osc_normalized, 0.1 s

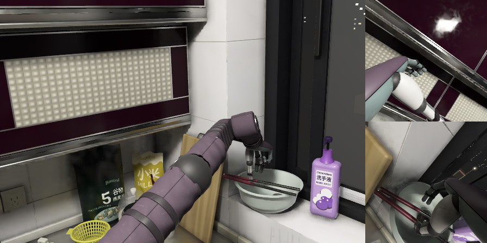R 337 -964 132, 4 -7 -100, 34 -94 8, 53, tips 15 8 139, 23 76 141, 6 76 140, -9 32 70, -22 32 63. L 423 43 563, 53 -84 -12, -81 -46 -38, 114, tips 15 24 137, 21 -109 141, 4 -109 141, -13 -110 136, -28 -111 118. Camera -452 -84 644, 78 -57 -26, -60 -80 -5

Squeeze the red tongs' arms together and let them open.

[-0.001, -0.004, -0.039, 0.000, 0.000, 0.000, 0.08, 0.000, 0.000, 0.000, 0.000, 0.000, 0.000, 0.000, 0.000, 0.000, 0.000, 0.000, 0.000, 0.000, 0.000, 0.000, 0.003, -0.001, -0.001, 0.000, 0.000, 0.000, -1.00, 0.000, 0.000, 0.000, 0.000, 0.000, 0.000, 0.000, 0.000, 0.000, 0.000, 0.000, 0.000, 0.000, 0.000, 0.000]
